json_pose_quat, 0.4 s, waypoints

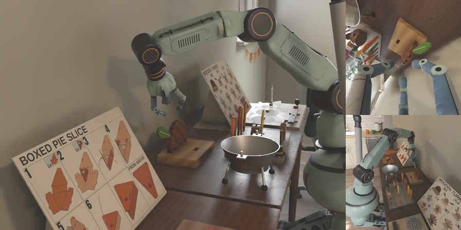R 468 229 223, -3 -56 -83, 100 -1 -2, 44, tips 0 -30 146, 26 15 147, -26 15 146. Base. Camera -39 1364 560, 39 -88 -28, -92 -39 -3
{"arm": {"position": [0.468, 0.229, 0.223], "rotation": [0.198, 0.677, 0.676, -0.216], "gripper": 0.044, "thumb": [0.000, -0.030, 0.146], "index": [0.026, 0.015, 0.147], "middle": [-0.026, 0.015, 0.146]}, "base": [0.000, 0.000, 0.000]}

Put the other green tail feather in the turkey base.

{"arm": {"position": [0.391, 0.108, 0.244], "rotation": [0.165, 0.679, 0.691, -0.186], "index": [0.025, 0.015, 0.147]}}
